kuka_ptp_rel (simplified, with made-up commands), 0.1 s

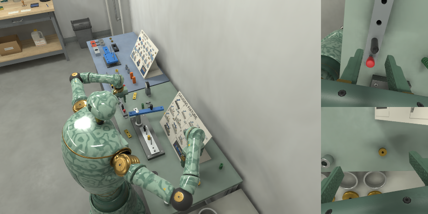R joints 138 78 -109 118 -121 129 -92, 389 -384 211, 0 -1 -100, 100 -6 0, 110. L joints 108 78 -96 127 128 -110 -22, 384 343 106, 0 -1 -100, 96 -28 0, 38. Torso joints 281. Base. Camera -122 -773 1252, 43 55 -71, 78 -63 -2

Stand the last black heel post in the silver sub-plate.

R: PTP_REL {A1 0.04, A2 0.05, A3 0.00, A4 0.05, A5 -0.02, A6 0.04, A7 -0.02}
L: PTP_REL {A1 -1.50, A2 0.08, A3 -0.37, A4 0.19, A5 -2.22, A6 1.79, A7 -0.71}
